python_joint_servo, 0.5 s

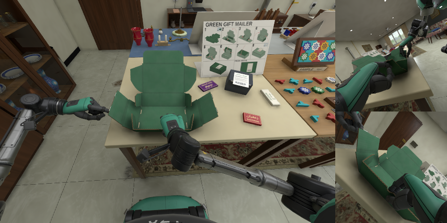R joints 28 33 -63 133 -15 -83 58, 401 -17 842, 31 1 -95, 93 19 31, 0, tips 16 40 124, 22 53 125, 4 50 124, -12 47 121, -27 50 109. L joints 21 39 -1 83 108 -90 -72, 458 246 854, -5 -56 -83, -24 81 -54, 0, tips 33 -78 95, 29 -108 122, 6 -40 64, -10 -37 59, -22 -37 54. Torso joints 236. Base. Head -3 43. Camera 139 -4 1282, 63 -4 -77, -5 -100 1
right.servo_j([0.486, 0.574, -1.101, 2.322, -0.259, -1.451, 1.008])
right.gripper.move(0.000)
right.move_thumb(0.016, 0.040, 0.124)
right.move_index(0.022, 0.053, 0.125)
right.move_middle(0.004, 0.050, 0.124)
right.move_ring(-0.012, 0.047, 0.121)
right.move_little(-0.027, 0.050, 0.109)
left.servo_j([0.368, 0.678, -0.020, 1.448, 1.893, -1.566, -1.253])
left.gripper.move(0.000)
left.move_thumb(0.033, -0.078, 0.095)
left.move_index(0.029, -0.108, 0.122)
left.move_middle(0.006, -0.040, 0.064)
left.move_ring(-0.010, -0.037, 0.059)
left.move_little(-0.022, -0.037, 0.054)
torso.move(0.236)
base.move(0.000, 0.000, 0.000)
head.move(-0.052, 0.752)

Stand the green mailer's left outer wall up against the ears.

right.servo_j([0.487, 0.571, -1.099, 2.315, -0.248, -1.450, 1.006])
right.move_thumb(0.016, 0.071, 0.108)
right.move_index(0.019, 0.031, 0.114)
right.move_middle(0.005, 0.044, 0.120)
right.move_ring(-0.011, 0.045, 0.119)
right.move_little(-0.027, 0.051, 0.109)
left.servo_j([0.430, 0.669, -0.164, 1.729, 1.712, -1.435, -0.918])
left.move_index(0.028, -0.111, 0.120)
left.move_ring(-0.010, -0.038, 0.059)
left.move_little(-0.022, -0.037, 0.055)
head.move(-0.049, 0.753)
